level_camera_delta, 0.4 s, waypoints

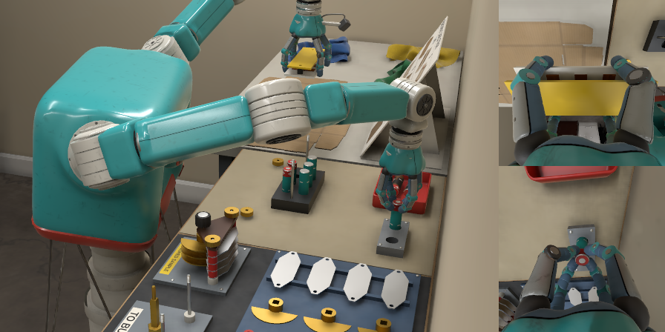R 297 666 1238, 0 100 0, 40 0 -92, 15, tips 0 -13 123, 14 0 123, 0 15 123, -15 0 123. L 145 534 1695, 0 100 0, 47 0 -88, 101, tips 0 60 124, 59 0 124, 0 -55 124, -54 0 124. Base. Camera 1536, 1 43 90, 100 -1 0

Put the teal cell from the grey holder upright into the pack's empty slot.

R500481500500500500485t500513493i482500489m500481489r518500490 L500499500500500500485t499491501i489497501m495516500r515497500 B500500500
